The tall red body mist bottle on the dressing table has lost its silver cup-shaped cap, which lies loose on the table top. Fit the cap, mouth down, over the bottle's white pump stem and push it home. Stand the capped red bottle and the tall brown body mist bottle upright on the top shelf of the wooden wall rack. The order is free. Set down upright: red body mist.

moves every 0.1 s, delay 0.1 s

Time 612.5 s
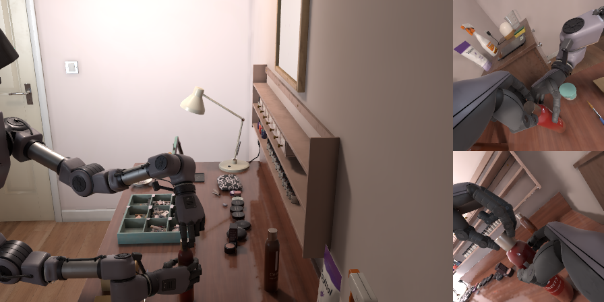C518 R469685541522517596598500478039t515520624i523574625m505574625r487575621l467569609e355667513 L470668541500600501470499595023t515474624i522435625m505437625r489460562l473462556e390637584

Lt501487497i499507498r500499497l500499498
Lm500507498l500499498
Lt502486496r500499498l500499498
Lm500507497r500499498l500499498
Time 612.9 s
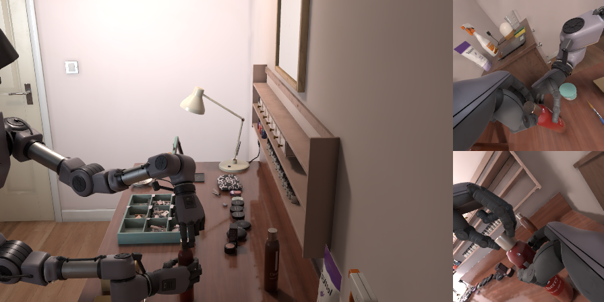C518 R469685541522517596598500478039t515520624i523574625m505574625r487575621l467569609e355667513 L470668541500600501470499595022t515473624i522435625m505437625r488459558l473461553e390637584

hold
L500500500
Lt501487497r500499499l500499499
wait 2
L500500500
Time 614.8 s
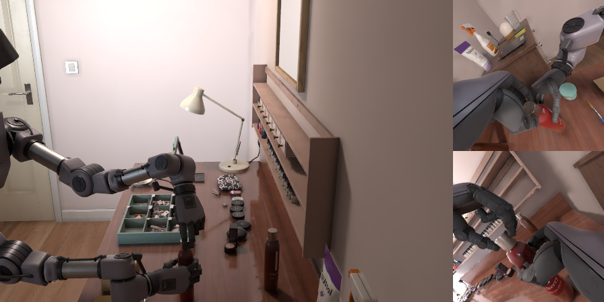C518 R469685541522517596598500478038t515520624i523573625m505574625r487574621l467569609e355667513 L470668541500600500470500595029t515477624i522432625m505434625r488457556l472460551e390637584

Lt500501500r500502507l501502506
Li500499500r500501505
Lm500499500r500500504l500500503
L500493500t500503500i500496500m500496500l500500502
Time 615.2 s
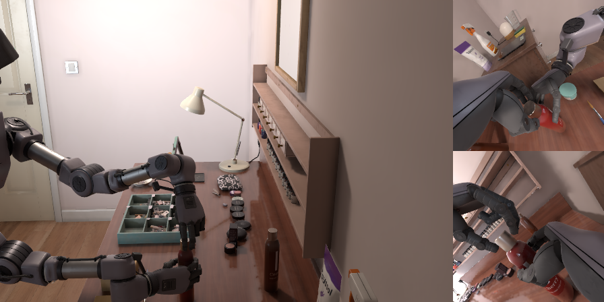C518 R469685541522517596598500478038t515520625i523573625m505574625r487574621l467569609e355667513 L470668541500600500470500595038t515480624i523427625m505427625r489460564l473462558e390637584

L500482500t500507500i501492500m500493500
L499470503499498499500t500510500i501490500m500490500
L495462508498496499500i501492500
R500494500 L489462516497492497500
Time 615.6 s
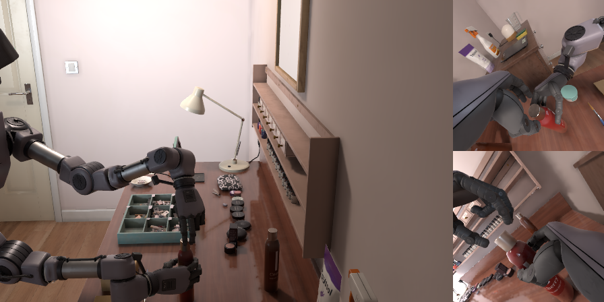C518 R470685541522517596598500478038t515520625i523573625m505574625r487574621l467569609e355667513 L470661541501600500469500595051t515486624i523420625m505420625r489460566l473462559e390635584

R500484500 L484469524496487496500
R499469497500501500500 L480478529495484496500
R497457492500502500500 L479481531495484495500
R495451485500505500500 L480482534495484495500
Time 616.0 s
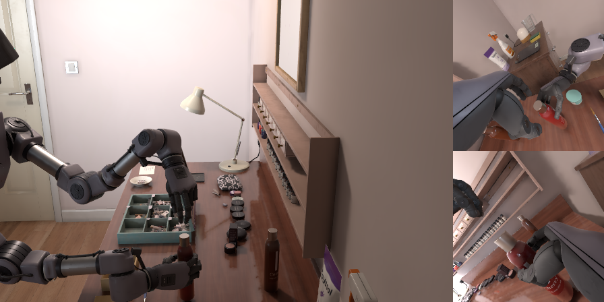C518 R469679540522517596597500478038t514520624i523573625m505574625r487574621l467569609e354668514 L464648550507600495454508589060t515490624i524416625m505416625r489460566l473462559e387645585

R493454477500508500500t505537487i499480494m500488496l500498500 L481482536495484495500
R490456470500510500500 L482482541495483495500
R489461465500511500500 L484483545495484495500
R488463461500513499500 L486483549495485496500
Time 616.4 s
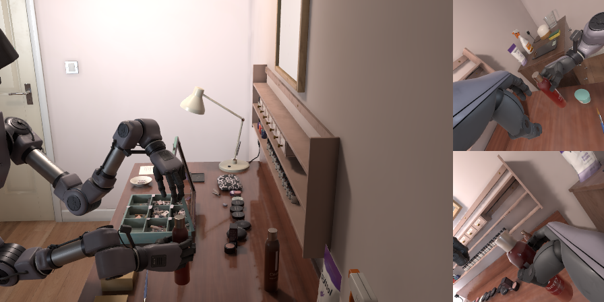C518 R466660531532518593595500468038t514520624i523573625m505574625r487574621l468568609e351671516 L456640564517598489436519575060t515491624i524416625m505416625r489460566l473462559e382656589

R487464460500513499500 L489484551495486496500
R487465462501513500500 L492486550496487497500
R488464460500513500500 L493487551497488497500
R488466461500513500500 L494488550497489497500
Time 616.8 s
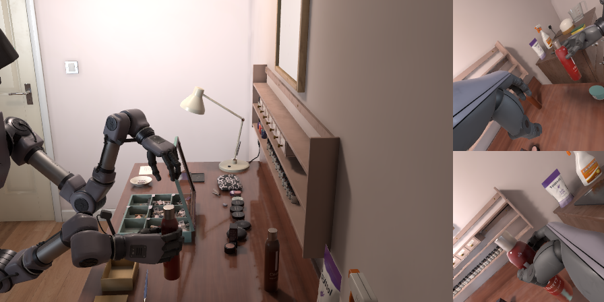C518 R461645514549518585587500450038t515520624i523573625m505574625r487574621l468568609e348674513 L452633585526596486424529558060t515491624i524416625m505416625r489460566l473462559e383663604

R488465461500513500500 L494488551497489496500
R488465461500513499500 L494488552496489496500
R488465462500513499500 L494488551496489496500
R488463461500514500500 L494488550496489497500
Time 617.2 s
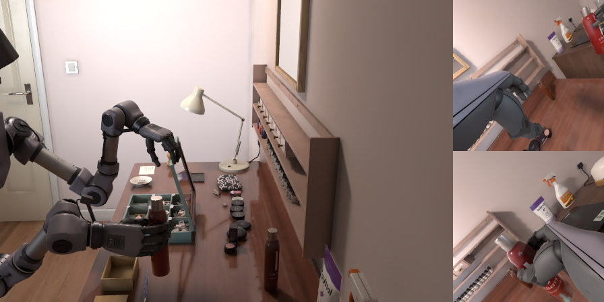C518 R457631498564518575576500435038t515520624i523573625m505574625r487574621l468568610e348674507 L450627606533593487417536544060t515491624i524416625m505416625r489460566l473462559e383665630

R488463460500514500500t505537487l499499500 L494488547497490497500
R488464460500513500500l499499500 L496490538497492497500
R488465461500513500500l499499500 L497493528498494498500
R488465461500513500500l499499500 L498497516499497499500
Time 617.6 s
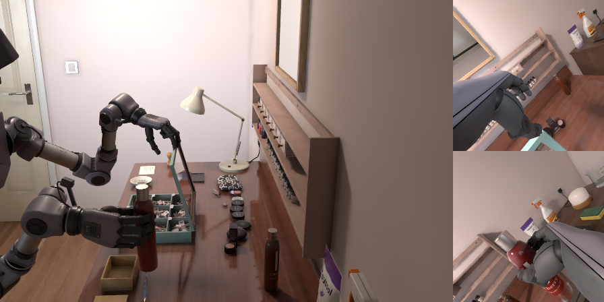C518 R451616481577517561562500422038t515520624i523573625m505574625r487574621l468568610e351670498 L448622626539591487414541530060t515491624i524416625m505416625r489460566l473462559e373658664

R488464461499514500500r500496500l499499500
R488463460499514500500l499499500
R489464461500514500500l499500500
R489464461500513500500r500495499l499500500
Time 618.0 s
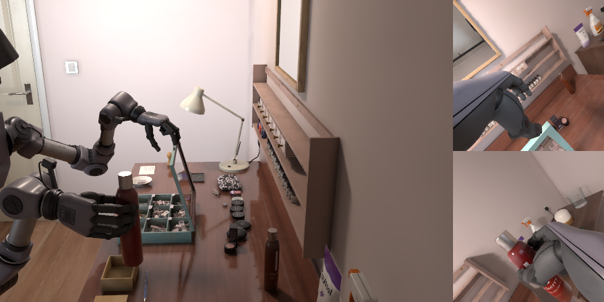C518 R446601464588518545546500411038t515520624i523573625m505574625r487574622l468567610e354663489 L447622630540591488413542527060t515491624i524416625m505416625r489460566l473462559e369654673

R488464461500513500500l498500500
R488464461500514500500l500499500
R488464461500514500500
R489465462500514500500
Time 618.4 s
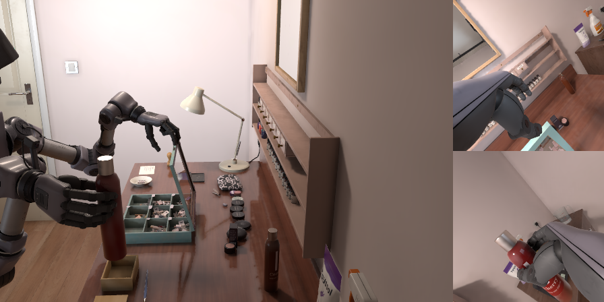C518 R442587447594518528528500404038t515520624i523573625m505574625r487574622l468568610e358652480 L447622630540591487413542527060t515491624i524416625m505416625r489460566l473462559e369654673

R489464461499514500500
R489465463499513500500
R489468465500512500500
R491474472500510500500
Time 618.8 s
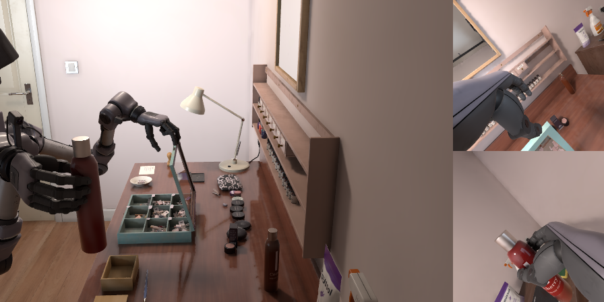C518 R437572430598518509509499400038t515520625i523573625m505574625r487574621l468567610e361639473 L447622630540591488413542527060t515491624i524416625m505416625r489460566l473462559e369654673

R494480479500508499500
R497489488500505499500
R499495495
hold
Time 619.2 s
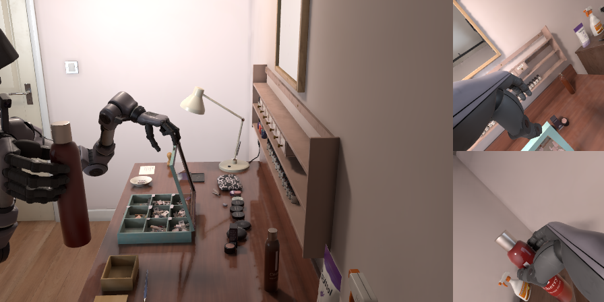C518 R434564421598517498498500400038t515520625i523573625m505574625r487574621l468567610e363631471 L447622630540591488413542527060t515491624i524416625m505416625r489460566l473462559e369655673

hold
hold
B502502501
B506508505
B513517510
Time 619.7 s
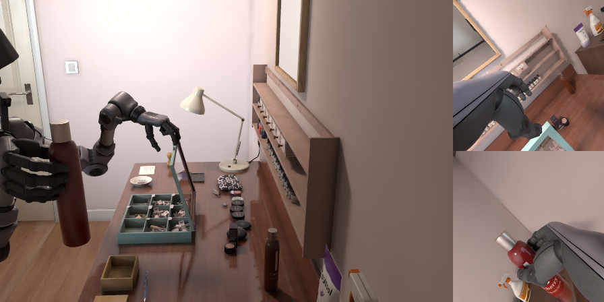C518 R434563421598517497497500400038t515520625i523573625m505574625r487574621l468567610e363631471 L447622630540591488413542527060t515491624i524416625m505416625r489460566l473462559e369654673

B520526514
L502498502 B526534518
B530540522
B535547526
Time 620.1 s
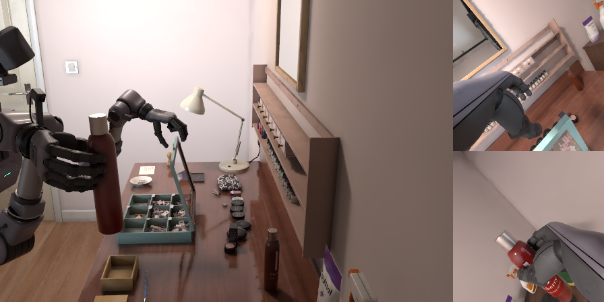C518 R449563434598517501501500400038t515520625i523573625m505574625r487574621l468567610e376631481 L454622643541591489413542524060t515491624i524416625m505416625r489460566l473462559e375654684

B538552529
B540555530
B542557531
B542557532
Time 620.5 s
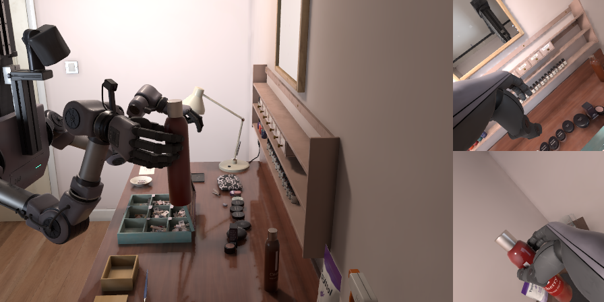C518 R479563463598517509509500400038t515520625i523573625m505574625r487574621l468567610e403631505 L467622673542591492411542517060t515491624i524416625m505416625r489460566l473462559e385654707

B541555531
B539552529
B536548526
B532543524
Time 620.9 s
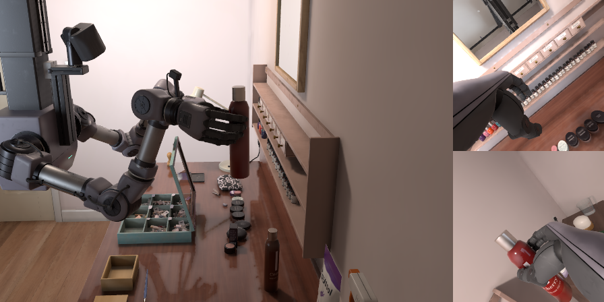C518 R513563504597517519519500402038t515520625i523573625m505574625r487574621l468567610e435631541 L481622711542591497410542508060t515491624i524416625m505416625r489460566l473462559e396654739

B527537521
B522529516
B516521512
B510513507
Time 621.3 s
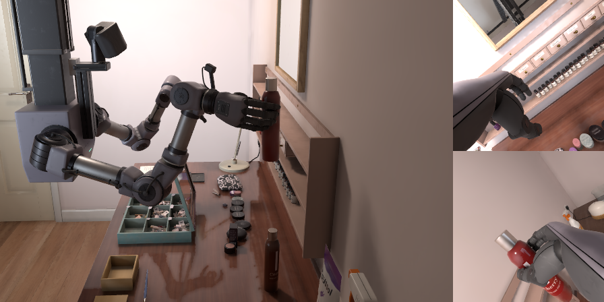C518 R529563526596517524524500403038t515520625i523573625m505574625r487574621l468567610e447631556 L486621732542591499409542503060t515491624i524416625m505416625r489460566l473462559e399654752

hold
hold
hold
hold
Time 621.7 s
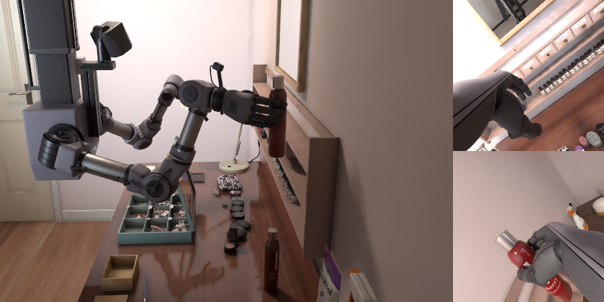C518 R532563532595517525525500403038t515520625i523573625m505574625r487574621l468567610e450631560 L487622736542591499409542502060t515491624i524416625m505416625r489460566l473462559e400654756

hold
hold
hold
R510500502
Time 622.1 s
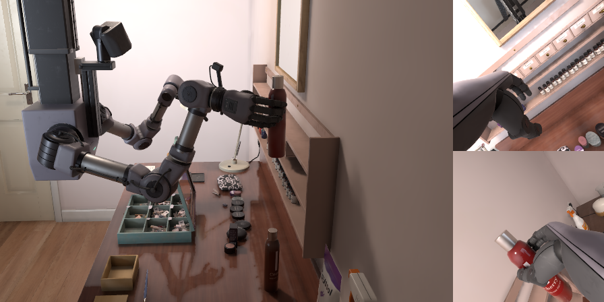C518 R532563531595517525525500403038t515520625i523573625m505574625r487574621l468567610e450631560 L487622736542591499409542502060t515491624i524416625m505416625r489460566l473462559e400654756

R520500505
R531501508
R537501509
R542502510
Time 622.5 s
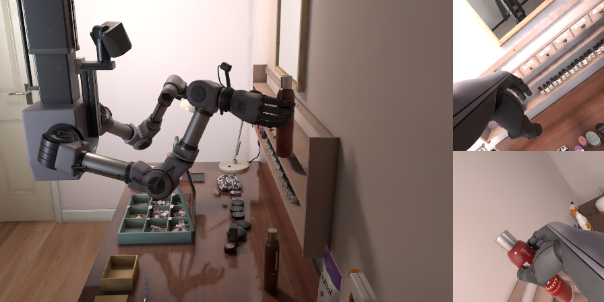C518 R540564533595517525525500403038t515520625i523573625m505574625r487574621l468567610e452628563 L487622736542591499409542502060t515491624i524416625m505416625r489460566l473462559e400654756

R540502510
R530506507
R519511505
R509512501
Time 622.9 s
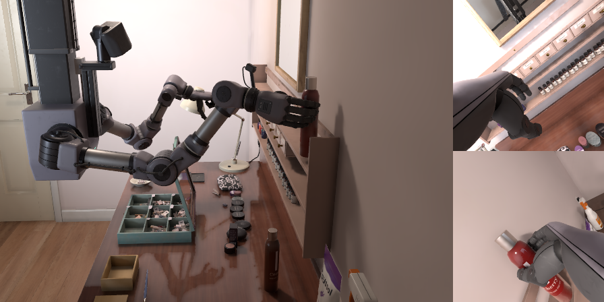C518 R556566537595518525526500403038t515520625i523573625m505574625r487574621l468567610e454620569 L487622736542591499409542502060t515491624i524416625m505416625r489460566l473462559e400654756

R503510500
R500505499
R500502500
hold
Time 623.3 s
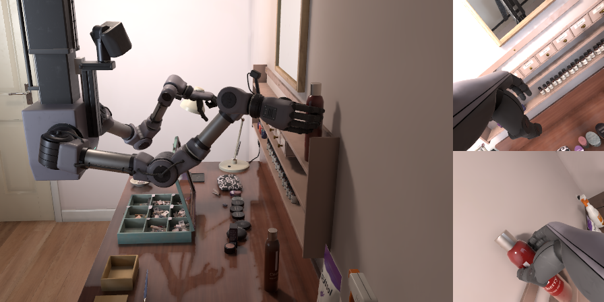C518 R558569537595517525525499403038t516520625i523573625m505574625r487574621l468567610e454622569 L487622736542591499409542502060t515491624i524416625m505416625r489460566l473462559e400654756

hold
R500500500500500500500
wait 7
Rt504535489i499481495m500489497r500495499
Rt502517496i500491498m500494498r500498500
Rt500500499i500500501m500499500r500501500
Rt500499500i500501500m500501500l500501500
Rr500501500
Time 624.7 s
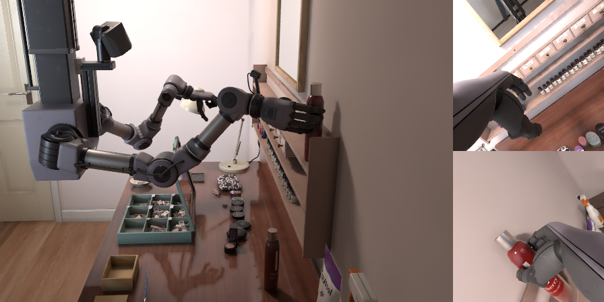C518 R558569537595517525525499403041t516518624i523574626m505574625r487575622l468567610e454622569 L487622736542591499409542502060t515491624i524416625m505416625r489460566l473462559e400654756

Rt500501500i500501499m500501500r500501500l500502500
Rt501500500i500502500m500502500r500502500l499503500
Rt500496500i501505500m500506500r500505500l499506500
Rt500491500i501508500m500508500r499508500l498512500
Rt499492500i501507500m500508500r499508500
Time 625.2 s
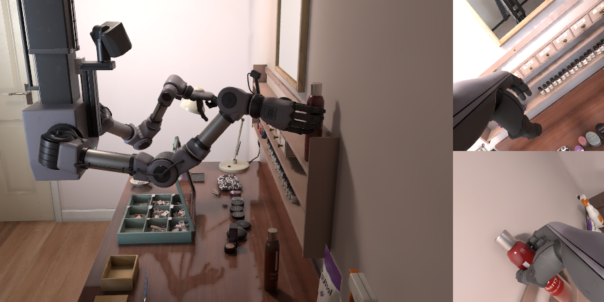C518 R558569537595517525525499403048t516515625i523578625m505579625r486578622l467572610e454622569 L487622736542591499409542502060t515491624i524416625m505416625r489460566l473462559e400654756

Rt499496500m500504500r500505500l498508500
Rt499500500i500501500m500501500r500501500l499505500
Rm500499500
R493500498t500497500i500504500m500503500r500503500l499505500
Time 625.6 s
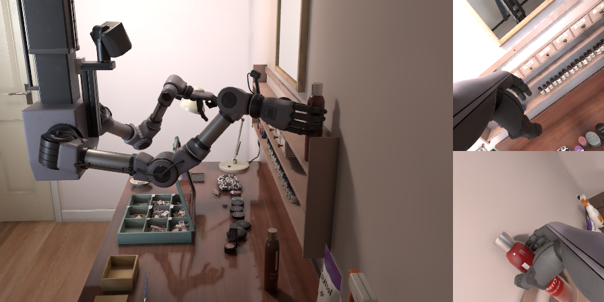C518 R558569537595517525525499403060t515509625i524584625m505585625r486584622l464583610e454622569 L487622736542591499409542502060t515491624i524416625m505416625r489460566l473462559e400654756

R483501495
R470501492
R461500490
R455501492500498501500t500496500i500503500m500503500r500503500l499502499
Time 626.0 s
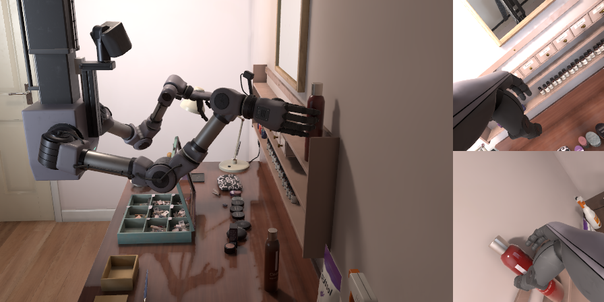C518 R551569535595517525525499403065t515507625i524587625m505587625r486587622l463588609e452627567 L487622736542591499409542502060t515491624i524416625m505416625r489460566l473462559e400654756

R451505495500497501500t500495500i500505500m500505500r500505500l499504499
R449511498500495500500t500495500
R448516501500493500500
R452524501500490500500r500501500
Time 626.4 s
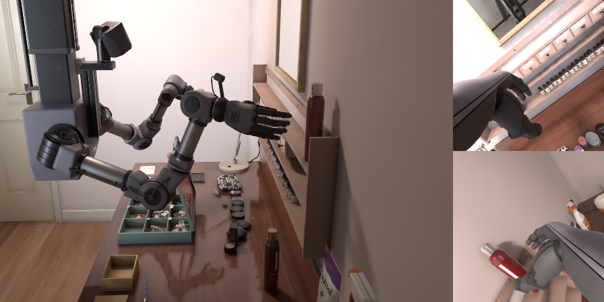C518 R528572533594517529530500404075t515502625i525592625m505592625r485592622l463590609e445643554 L487622736542591499409542502060t515491624i524416625m505416625r489460566l473462559e400654756

R461534500500486500500
R473542498500482501500
R484546496500480501500
R493548495500479501500
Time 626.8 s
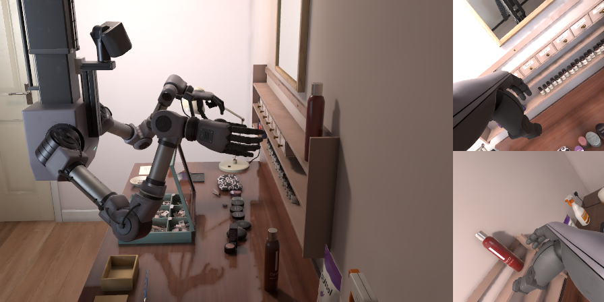C518 R514584534588517544545499411076t515501625i525592625m505592625r485592622l463590609e428653534 L487622736542591499409542502060t515491624i524416625m505416625r489460566l473462559e400654756

R496549495500479501500
R496551495501480501500
R496554494501480500500
R496555494501482500500
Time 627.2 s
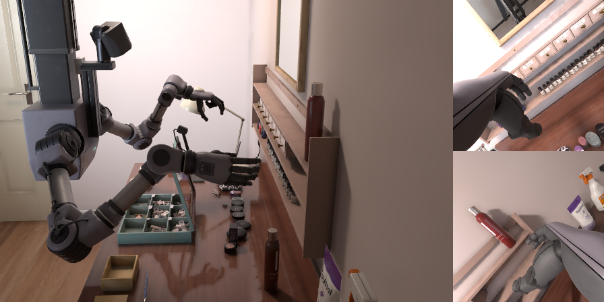C518 R511605533572518567568500427076t515501625i525592625m505592625r485592622l463590609e395646506 L487622736542591499409542502060t515491624i524416625m505416625r489460566l473462559e400654756

R496555494500485500500
R496557494500488500500
R496557494500491500500
R496557494500494501500
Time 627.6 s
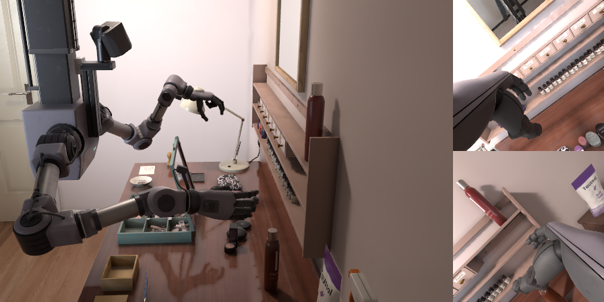C518 R509628532555517582583500444076t515501625i525592625m505592625r485592622l463590609e381636499 L487622736542591499409542502060t515491624i524416625m505416625r489460566l473462559e400654756

R496556496500495501500
R499557497499496501500
R505555500499497500500
R514553504499497500500
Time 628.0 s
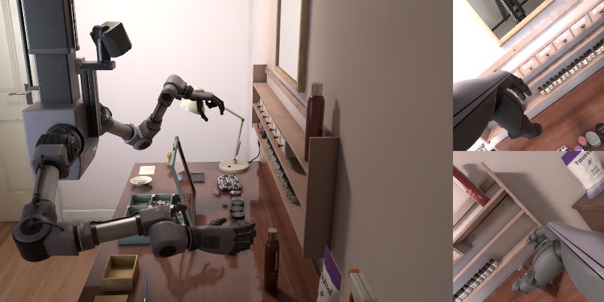C518 R508652530549517586587500451076t515501625i525592625m505592625r485592622l463590609e380644501 L487622736542591499409542502060t515491624i524416625m505416625r489460566l473462559e400654756

R523549508
R531543511
R535537513500499501500
R532529512
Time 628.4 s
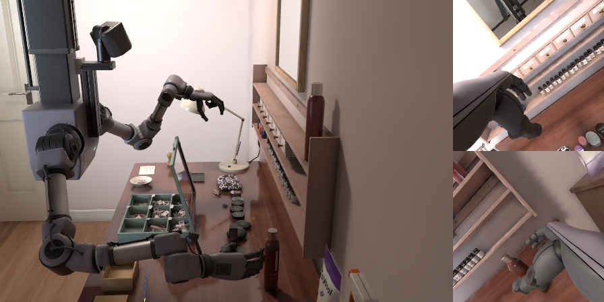C518 R516672533546517587588500453076t515501625i525592625m505592625r485592622l463590609e391664516 L487622736542591499409542502060t515491624i524416625m505416625r489460566l473462559e400654756

R524520508
R513512504
R505504501
hold
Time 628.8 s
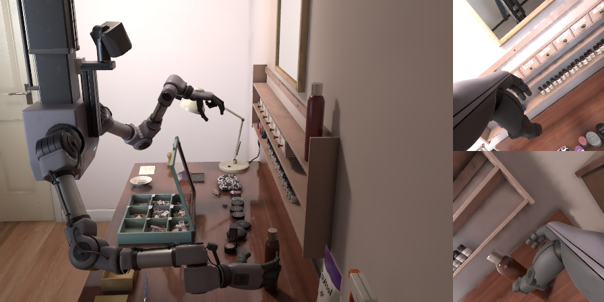C518 R527681537545517588589501454076t515501625i525592625m505592625r485592622l463590609e404669528 L487622736542591499409542502060t515491624i524416625m505416625r489460566l473462559e400654756

hold
hold
R502503506t500501500i500498500m500498500r500498500l500498501
R505505514499500499500t500504500i500495500m500495500r500495500l501496501
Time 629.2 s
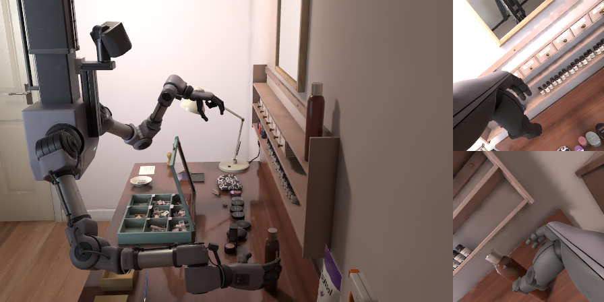C518 R527681537545517587589501454076t515501625i525592625m505592625r485592622l463590609e404669528 L487622736542591499409542502060t515491624i524416625m505416625r489460566l473462559e400654756

R509507523l501496501
R512507527t500504500i500495500m500495500r500495500l501496500
R513506529t500504500i500496500m500496500r500496500
R512504526t500504500
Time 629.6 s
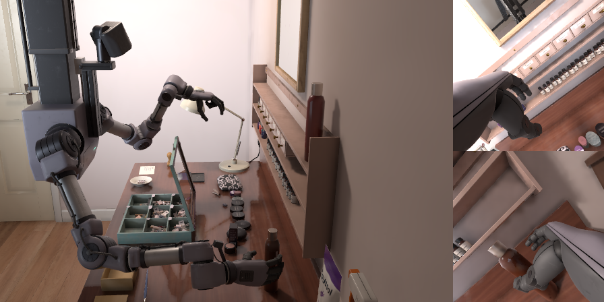C518 R531684547545517587589500454066t515505625i524586625m505586625r486586622l464584610e407673534 L487622736542591499409542502060t515491624i524416625m505416625r489460566l473462559e400654756

R509503520t500504500
R507502514t500507500i500496500m500498500
R504501508t500500499i500499500m500499500
Rt500500499
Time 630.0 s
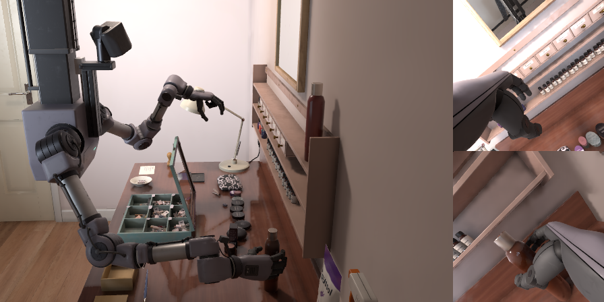C518 R535685555545517587589500454057t515511625i524582625m505584625r486584622l464584609e411675542 L487622736542591499409542502060t515491624i524416625m505416625r489460566l473462559e400654756

Rt500498500
Rt500502500i500498500m500498500r500498500l500498500
Rt500506501i500495500m500495500r500495500l501495500
Rm500495500
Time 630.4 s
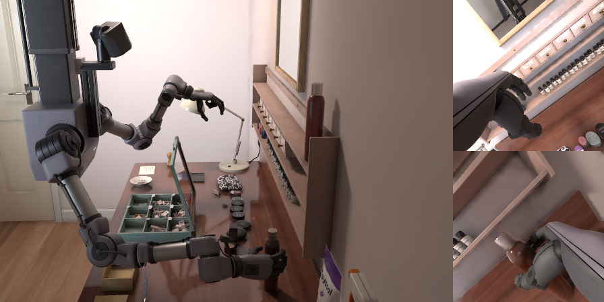C518 R535685555545517587589500454054t515512624i524581625m505582625r486582622l465582609e411675542 L487622736542591499409542502060t515491624i524416625m505416625r489460566l473462559e400654756

Rt500505500i500495500m500495500r500495500l501495500
Rt500504500i500495500m500495500r500495500l501495500
Rt500504500i500495500m500495500r500495500l501495500
Rt500504500i500495500m500495500r500495500l501495500
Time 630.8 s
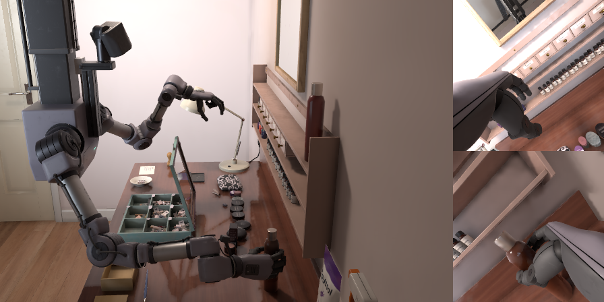C518 R535685555545517587589500454044t515517625i523576625m505576626r487577622l466576609e411675542 L487622736542591499409542502060t515491624i524416625m505416625r489460566l473462559e400654756

Rt500505499i500497499m500498499r501494500l501495500
Rt501518496i499492498m500496498
Rt502531492i499486497m500493498r500496499
Rt503534490i499484497m500492498r500495499
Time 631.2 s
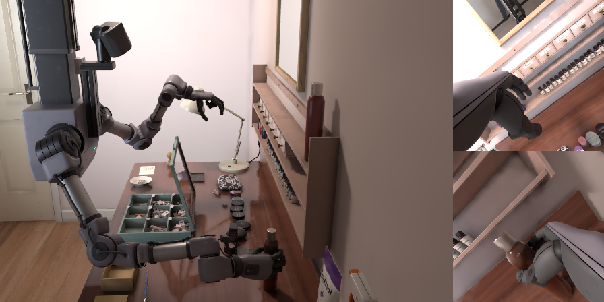C518 R535685555545518587589500454040t515518624i523574625m505575625r487574622l467571609e411675542 L487622736542591499409542502060t515491624i524416625m505416625r489460566l473462559e400654756

Rt503534489i499482496m500490498
Rm500489497l500498500
Ri498481495
hold
R499499500
R495491500
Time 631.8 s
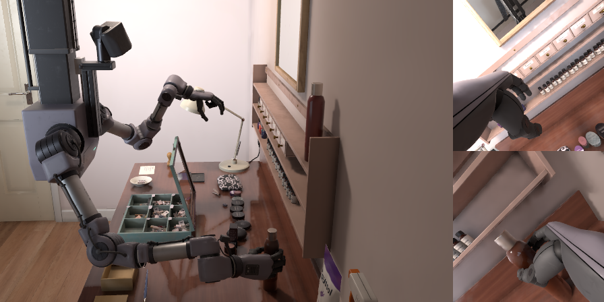C518 R535685555545518587589500454039t515520624i523574625m505575625r487574622l467569609e411675542 L487622736542591499409542502060t515491624i524416625m505416625r489460566l473462559e400654756

R489480499
R479470497
R470462497500501500500
R469456499500503500500
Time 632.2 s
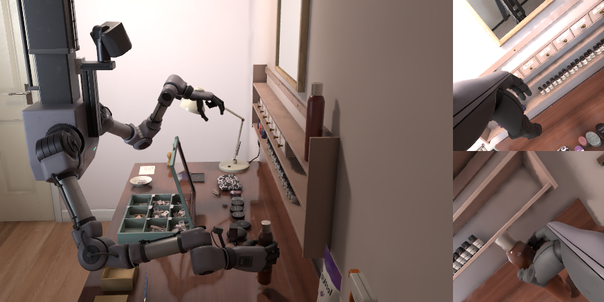C518 R526674554546518587588500453039t515520624i523574625m505575625r487574622l467569609e401677536 L487622736542591499409542502060t515491624i524416625m505416625r489460566l473462559e400654756

R476450502500505500500
R488445504501508499500
R499442505501511499500
R506443506501512499500
